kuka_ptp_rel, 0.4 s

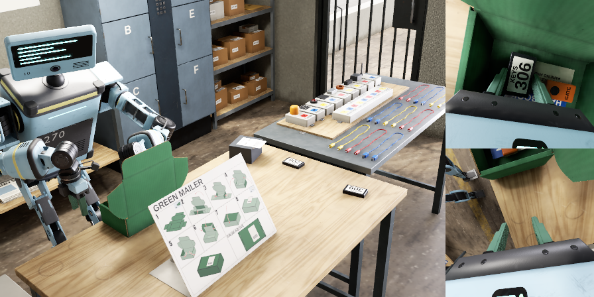R joints 117 38 -83 81 -89 94 -47, 588 -231 140, -2 7 -100, 100 1 -2, 49. L joints 91 15 -69 88 -140 90 65, 604 46 31, 42 0 -91, 2 -100 0, 51. Torso joints 387. Base. Camera 1947 -868 1021, -65 63 -44, 71 70 -5

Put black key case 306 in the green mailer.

R: PTP_REL {A1 4.38, A2 -0.88, A3 1.93, A4 1.29, A5 -0.44, A6 1.95, A7 2.17}
R: GRIP(46.2)
L: PTP_REL {A1 -0.22, A2 0.05, A3 -0.12, A4 -0.08, A5 -0.17, A6 -0.30, A7 0.00}
L: GRIP(62.4)
